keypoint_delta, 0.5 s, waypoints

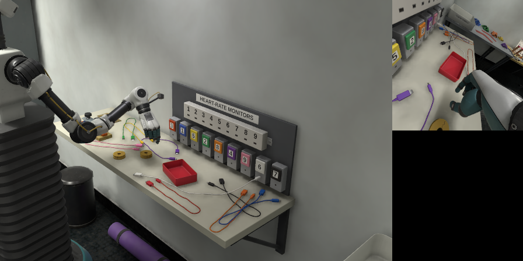R -183 852 1808, 8 99 10, 47 5 -88, 13, tips 15 27 125, 15 66 125, 7 43 74, -10 40 66, -21 39 60. Base. Camera 1829, 0 41 91, 100 -1 0

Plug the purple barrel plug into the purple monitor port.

R473532476603478470573474471t501501499i500500500m500500500r500500500l500500500 B500500500
